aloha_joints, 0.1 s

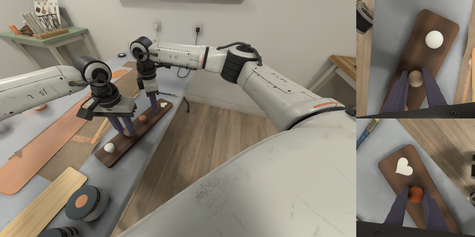R joints 88 26 -86 72 -93 93 148, 558 -158 39, 0 0 -100, -98 21 0, 30. L joints 94 9 -95 79 -86 87 -142, 480 -6 39, 0 0 -100, 53 85 0, 30. Torso joints 210. Base. Camera 137 -40 437, 57 -34 -75, -51 -86 0
[1.640, 0.155, -1.655, 1.385, -1.494, 1.510, -2.480, 0.24, 1.534, 0.456, -1.497, 1.263, -1.620, 1.620, 2.589, 0.24, 0.210, 0.000, 0.000, 0.000]

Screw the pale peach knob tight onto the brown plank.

[1.638, 0.147, -1.652, 1.372, -1.490, 1.518, -2.551, 0.00, 1.534, 0.455, -1.497, 1.262, -1.620, 1.619, 2.593, 0.00, 0.210, 0.000, 0.000, 0.000]
